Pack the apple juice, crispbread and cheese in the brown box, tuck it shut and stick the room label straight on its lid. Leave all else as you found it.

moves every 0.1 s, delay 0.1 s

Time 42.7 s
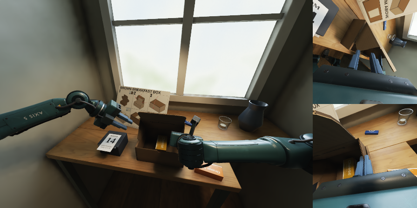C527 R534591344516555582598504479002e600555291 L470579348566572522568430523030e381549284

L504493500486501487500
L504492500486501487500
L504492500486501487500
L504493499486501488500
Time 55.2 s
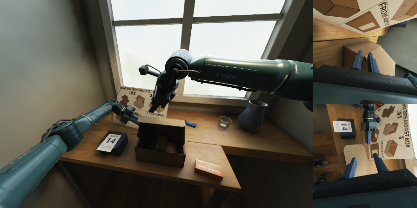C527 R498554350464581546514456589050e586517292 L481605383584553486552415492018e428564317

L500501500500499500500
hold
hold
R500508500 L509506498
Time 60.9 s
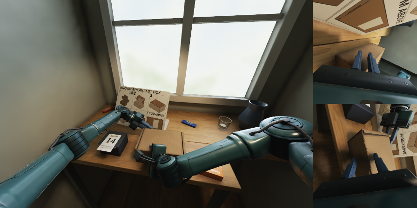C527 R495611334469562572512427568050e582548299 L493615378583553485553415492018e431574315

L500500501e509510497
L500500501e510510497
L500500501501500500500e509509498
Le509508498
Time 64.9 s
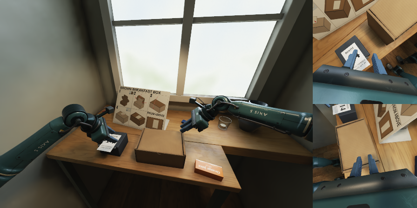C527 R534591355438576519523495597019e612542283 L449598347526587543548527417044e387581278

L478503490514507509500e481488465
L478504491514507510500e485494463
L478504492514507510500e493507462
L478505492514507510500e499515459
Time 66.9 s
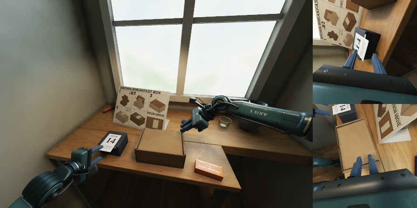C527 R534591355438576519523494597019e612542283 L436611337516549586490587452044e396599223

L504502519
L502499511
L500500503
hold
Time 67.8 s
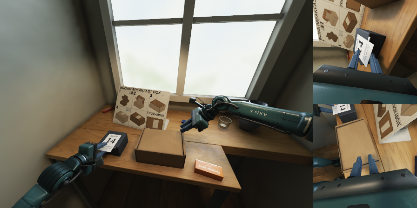C527 R534591355438576519523495597019e612542283 L437612343516549586490587452025e398604230

hold
hold
L500503499
L500504498
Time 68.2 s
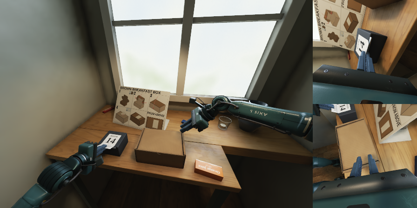C527 R534591355438576519523495597019e612542283 L437611344516548586490588453000e398604231

hold
hold
L500494498
L500485498
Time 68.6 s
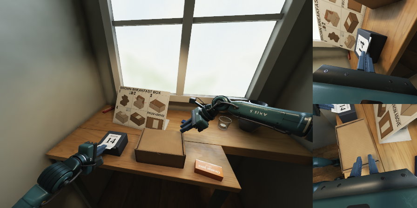C527 R534591355438576519523495597019e612542283 L437611344516547587490588454000e398604230

L500476498
L500473500
L501468504
L502464507
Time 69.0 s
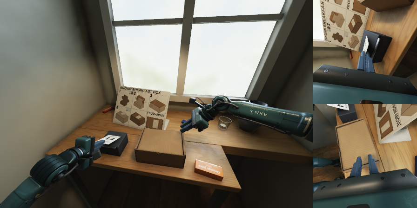C527 R534591355438576519523495597019e612542283 L437601344516549586490587452000e395602235

L509464510
L518467514
L531477519
L539490522500499500500
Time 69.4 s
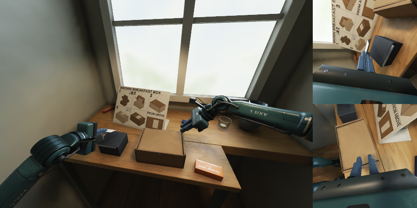C527 R534591355438576519523495597019e612542283 L443586349516548586490587453000e392599251

L540495521
L537496517501499500500
L536496514501500500500e505482540
L534498509e479452542
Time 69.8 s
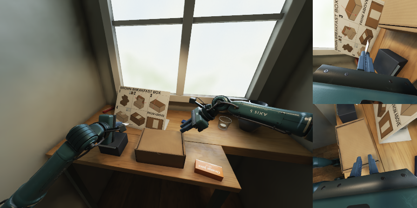C527 R534591355438576519523495597019e612542283 L459585357514548586491588453000e402602272

L526500505e473438539
L523502503e483442535
L523501502499500499500e496450533
L527502499e506454533
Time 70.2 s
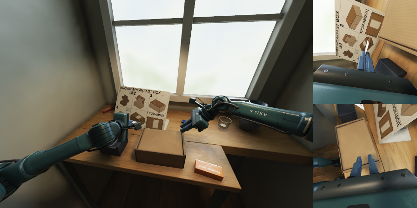C527 R534591355438576519523495597019e612542283 L471584360513547587491588454000e395580289

L530502495e515458533
L532502493500500500500e523469531
L537503488e534476532
L544504483499500500500e545482533
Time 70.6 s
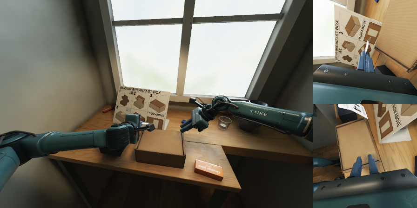C527 R534591355438576519523495597019e612542283 L484584358513547588493589454000e401564303

L546504479499499500500e550488531
L545504478e552495525
L535503482e542495517
L526502487e534492511
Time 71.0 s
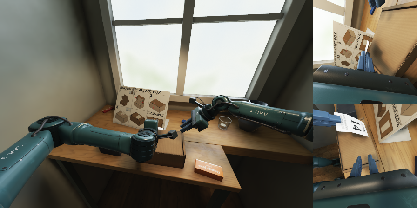C527 R534591355438576519523495597019e612542283 L503586350512547587493588454000e420558315

L514502493e518492506
Le508497502
hold
L500500500
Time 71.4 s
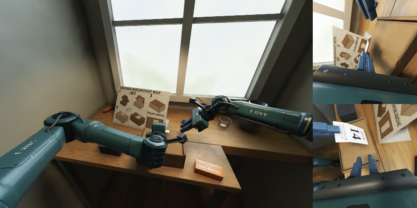C527 R534591355438576519523495597019e612542283 L508586347512547588494588454000e429556319

hold
L500505501e500498500
L499511502e500493501
L499515500e502489502
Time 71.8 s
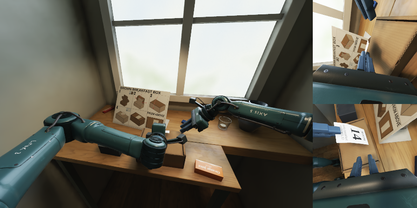C527 R534591355438576519523495597019e612542283 L508587348512547587493588453000e429556319

R499500500 L499515497e504490502
R491502501 L499514494e505496501
R478506503 L499515493e504495502
R463511506498500500500 L499516494e508493502
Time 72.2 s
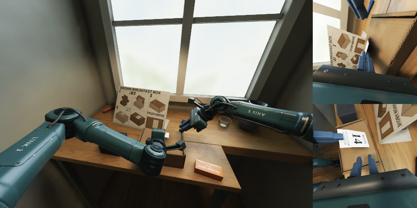C527 R532592355438576519523495597019e611542283 L507594346512547588493588454000e430553319

R453514507497500501500 L499515495e508489503
R453514507 L499514496e510491502
R459515506498500500500 L499514497e510491502
R474516504 L500509498e508494501
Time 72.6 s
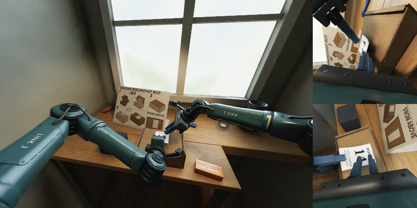C527 R513598358438576517523498597019e599544292 L507600344512546588494589454000e434549320

R488519502 L500504499
R498516501
R500514499 L500501500500500500513
R500508500502500500500 L500499500
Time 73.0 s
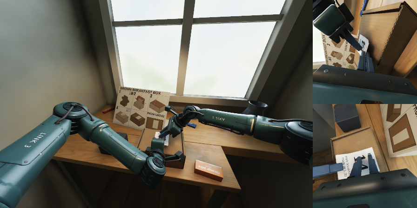C527 R508605358437576516523499597019e592548295 L507603344512547588493589454002e436548321

R500507500504500499500 L500498499
R500506499506501499500
R500507500506501498500 L500498498
R500507500504500498500 L499496495e504492501
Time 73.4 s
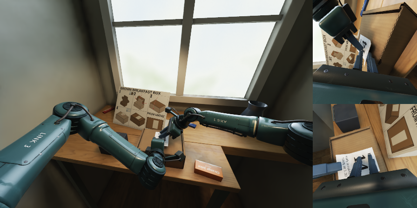C527 R508605359437575521524492597019e594548295 L507602344513546588494589454013e436548321

Re500501501 L497493488500501500537e506484501
L492490486499501500500e497483500
R500507500 L484488488497501499500e485486496
R500501500 L473486495495503498500
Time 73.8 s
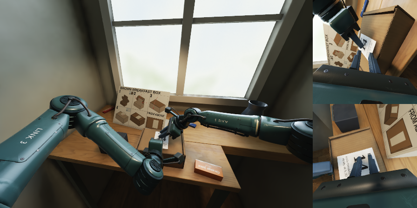C527 R508605358438575523524490597019e595547294 L505598339514547587493588454027e436543321

R500493499 L463485502493505497538
R498489490 L457486510491506496500
R497490478 L456490515490506495500
R496496470 L458494520490506495500e428493448
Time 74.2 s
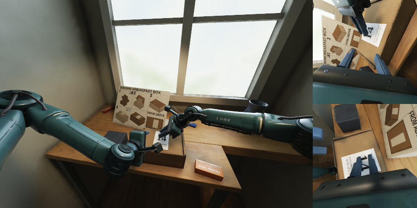C527 R508601355439576523523490597019e596544294 L489592340522555580494583444063e412535312

R496500469 L458495524490507495500e439501444
R497506478 L460496525490507494500e451510447
R498512490 L462496523491507494500
R499514497 L469496519493505496500
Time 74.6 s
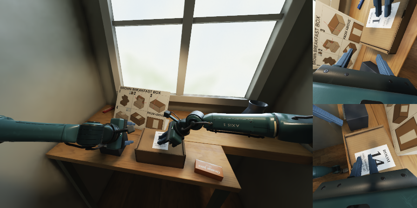C527 R506602345439575523524490597019e600539291 L471590350534564569495574433070e386536290

R500513499 L478497514495504497500
R501507500498500500500 L489499507
R501508501495500500500 L495500503
R501508501494500500500 L500501501499500500500
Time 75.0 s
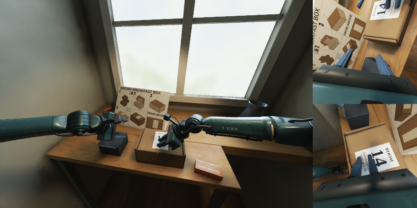C527 R506605345438575522524491597019e600542292 L463590355540567563494570429070e380538280

R501507501494500500500
R501507500495500500500
R501507500
hold
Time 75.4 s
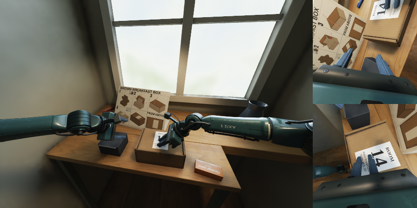C527 R506605345437575517524498597019e599544292 L463590355540567562494570428070e380538280

hold
hold
hold
L500501502
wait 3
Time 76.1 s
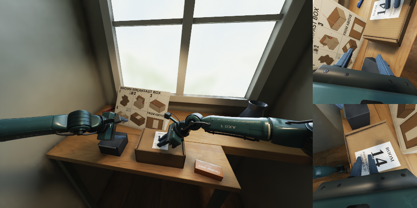C527 R506605345437575517524498597019e599544292 L463590355540567562494570429070e380538281

R501496500
R504486499499501499540
R514477498500504499540
R527477495500509500540
R540482492499513500540e530476475
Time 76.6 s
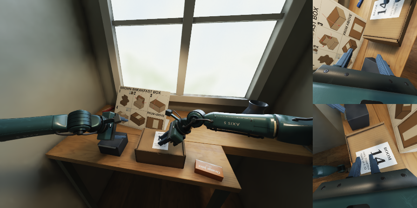C527 R509600344438576518526498596029e602540290 L463590355540567562494570428070e380538280

R548486490499516500532
R552486490500518500500
R552486490500517500500
R550487490499516500500
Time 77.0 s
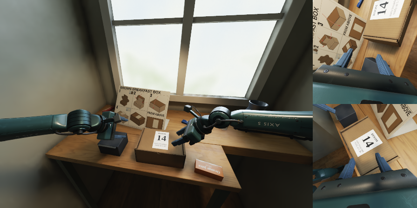C527 R528593340443576531547499588065e616530277 L463589355540567562494570428070e380538280

R548488491499516500500
R538491493499513500500
R527493495500509500500e512496478
R513497497
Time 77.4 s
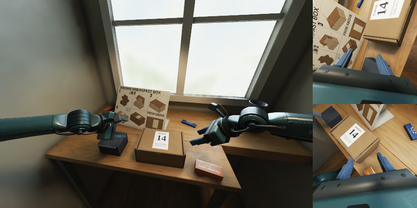C527 R547587337451576543566500575070e626528261 L463589355540567562494570428070e380538280

R504499499
hold
hold
hold
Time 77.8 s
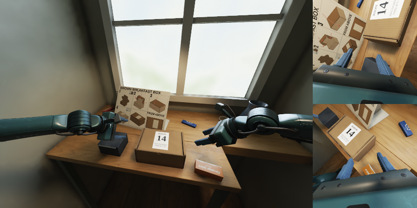C527 R551587336453576545569500573070e628528258 L463590355540567562494570428070e380538280

hold
hold
hold
hold
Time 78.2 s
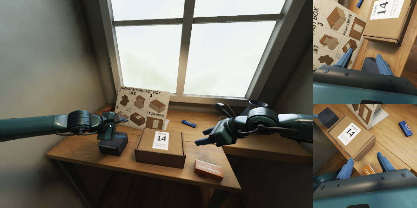C527 R551587336453576544568500573070e628528259 L463590355540567562494570428070e380538280

hold
hold
hold
hold
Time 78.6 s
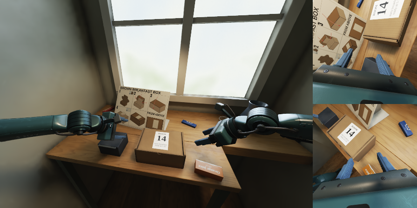C527 R551587336453576544568500573070e628528259 L463590355540567562494570428070e380538280

done
